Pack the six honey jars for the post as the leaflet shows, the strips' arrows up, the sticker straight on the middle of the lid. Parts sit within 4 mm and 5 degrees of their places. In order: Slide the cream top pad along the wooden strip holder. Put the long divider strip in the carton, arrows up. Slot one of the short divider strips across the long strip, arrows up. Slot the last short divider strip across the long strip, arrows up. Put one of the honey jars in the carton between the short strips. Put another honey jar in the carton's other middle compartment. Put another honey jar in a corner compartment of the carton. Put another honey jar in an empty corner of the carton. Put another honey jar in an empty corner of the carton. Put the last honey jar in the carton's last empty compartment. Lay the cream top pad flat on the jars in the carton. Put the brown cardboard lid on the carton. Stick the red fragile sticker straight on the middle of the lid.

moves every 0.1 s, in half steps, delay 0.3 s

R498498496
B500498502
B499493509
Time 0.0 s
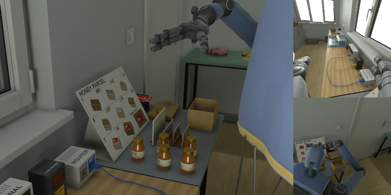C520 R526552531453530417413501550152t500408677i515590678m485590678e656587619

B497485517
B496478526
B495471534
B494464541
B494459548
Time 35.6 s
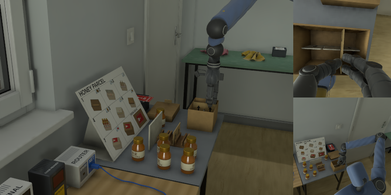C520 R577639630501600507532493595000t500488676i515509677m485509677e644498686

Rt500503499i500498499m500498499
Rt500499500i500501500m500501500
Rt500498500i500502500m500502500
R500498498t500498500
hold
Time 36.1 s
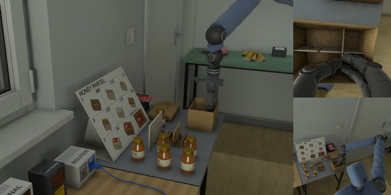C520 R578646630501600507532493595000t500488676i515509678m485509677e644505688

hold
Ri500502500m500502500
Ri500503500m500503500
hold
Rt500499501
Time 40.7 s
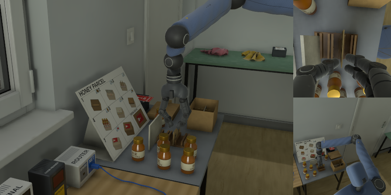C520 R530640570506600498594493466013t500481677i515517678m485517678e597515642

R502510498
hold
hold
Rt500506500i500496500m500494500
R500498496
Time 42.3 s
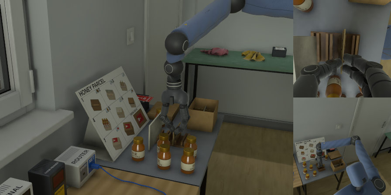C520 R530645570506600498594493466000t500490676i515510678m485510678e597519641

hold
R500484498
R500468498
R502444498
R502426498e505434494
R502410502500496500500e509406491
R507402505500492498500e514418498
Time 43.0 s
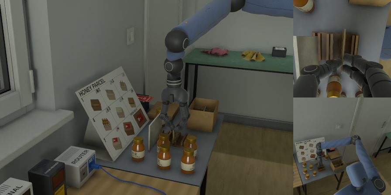C520 R530642570506600498594493466000t500490676i515510678m485510678e597517642

R518416516500486498500e522442515
R527438527500478500500e526452521
R534462536500470500500
R540482541500466498500
R544494541500466498500
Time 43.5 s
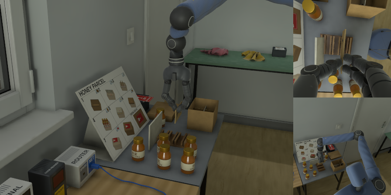C520 R532620572506600498596493472000t500490676i515511678m485510678e602497643

R544496541502464498500
R542496541502464500500
R544498541500464500500
R545498543500466498500
R543496543500466498500e533482530
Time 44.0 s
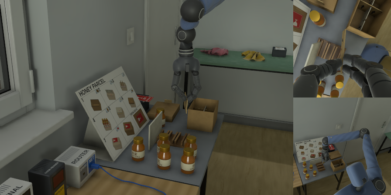C520 R543615584506600501600494504000t500490676i515511678m485510678e610488653

R541498543500464498500
R542498541502464500500
R544496541502464500500e538500539
R544496541500464500500e541508543
R543498543500466498500
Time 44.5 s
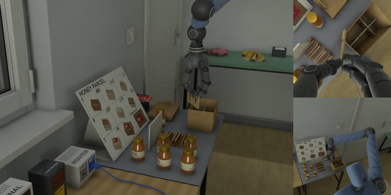C520 R555615596506600503592493537000t500490676i515511678m485510678e621483662

R542500541500466498500
R536504534500470500500
R531512530502476500500
R520518518502484498500
R509522505500492500500
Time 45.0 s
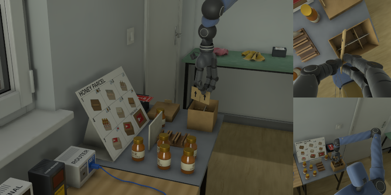C520 R567615609504600505575494566000t500490676i515511678m485510678e632482673

R504514500500498500500
hold
hold
hold
R502506496502496498500
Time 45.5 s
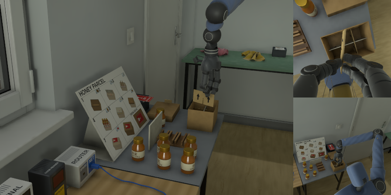C520 R571620613504600505565494576000t500490676i515511678m485510678e636485676

R502518496504494498500
R502522496502494498500
R502522498500492498500
R504516500500486500500
R506510503500478502500e500498498
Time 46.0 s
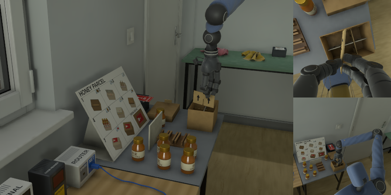C520 R572622613504600507563492577000t500490676i515511678m485510678e634485675

R506508503500470500500e502498500
R506510503502466500500e502506504
R506512505500468500500e504504504
R504510502500474500500e502506504
R504514500500484500500e501510506
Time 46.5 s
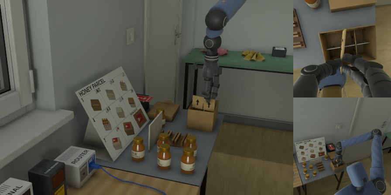C520 R573627614504600508549491587000t500490676i515511678m485510678e633486675

R502520500500492500500e496520504
R502524498e494522503
R502528496
R500532496
R500532498
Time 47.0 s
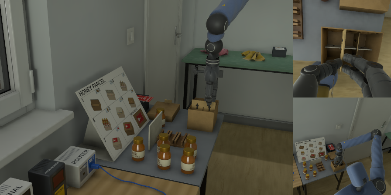C520 R573632616502600508530491595000t500490676i515511678m485510678e633488675

R502530498498500502500
R502528498496500504500e513544524
R502522500496500504500e521550531
R502516500496500502500t500508496i500493497m500493497e519544526
R502508500t500503499i500498499m500498499e510528515
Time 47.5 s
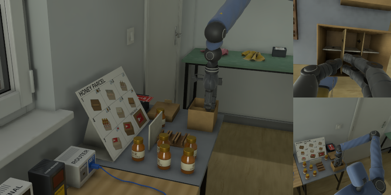C520 R573641615502600508530492595000t500490676i515511678m485510678e631495676

Rt500499500i500501500m500501500
Rt500498500i500502500m500502500
Rt500497500i500503500m500503500
hold
Ri500501500
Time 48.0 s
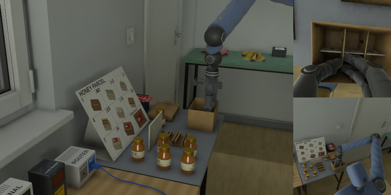C520 R573645616501600505530495595000t500489676i515512678m485511678e634503680

Rt500499500
Rt500499500
Rt500499500
Rt500499500
hold
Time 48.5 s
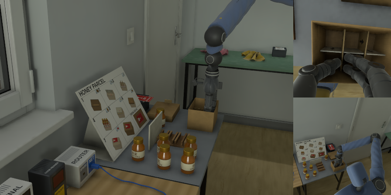C520 R573645616501600505530495595005t500486676i515514678m485514678e634503680

hold
R500484498
R500466498
R500442498
R500422498t500496500i500504500m500505500
R494408497t500487500i500513500m500513500e522446501
R486412496t500480500i500520500m500520500e515446494
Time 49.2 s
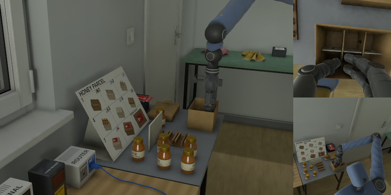C520 R573640616500600505530495595007t500485676i515514678m485514678e635501681

R462438496500502498500e494468485
R438468495e472488477
R416498496500504500500e454508466
R402516495500504500500e442520459
R400522494500504500500e439530457
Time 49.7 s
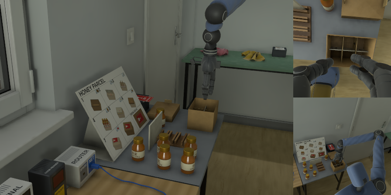C520 R567620616500600504530496595044t500466677i515532678m485532678e638488679

R400524494500504500500e439532455
R400524496500504502500e439530451
R400524496500504502500
R404522495502504502500
R412520496502504502500
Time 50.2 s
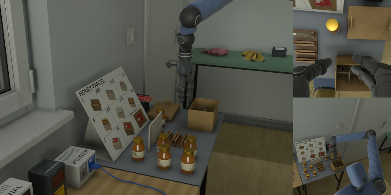C520 R540625615502600503534496594048t500464676i515534678m485534678e622492667

R436514497
R462508498502502504500
R484502498
R498498498
hold
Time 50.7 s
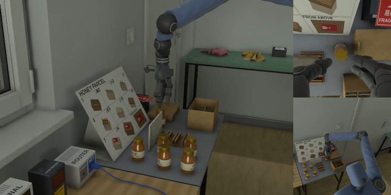C520 R517631615503600503537496593048t500464676i515534678m485534678e607500653

R500498496500500500500
hold
hold
R500508498
R500520498t500503500i500497500m500497500
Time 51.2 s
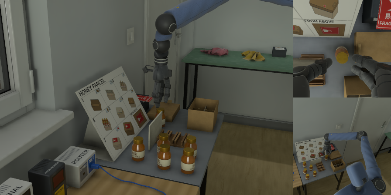C520 R516631615501600503537496593048t500464676i515534678m485534678e606501652

R500528498m500497499
R500532498m500497500
R500528496t500504499i500497499m500496499
R502520496t500501500i500499500m500499500
R502510496
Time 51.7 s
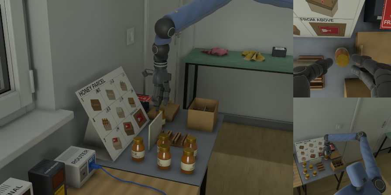C520 R516637615502600503537496593043t500466676i515532678m485532678e605503652

Rm500501501
Rt500499500i500501500
Rt500504500i500496500m500496500
Ri500495500m500495500
Rt500504500m500494500
Rt500504500i500495500m500495500
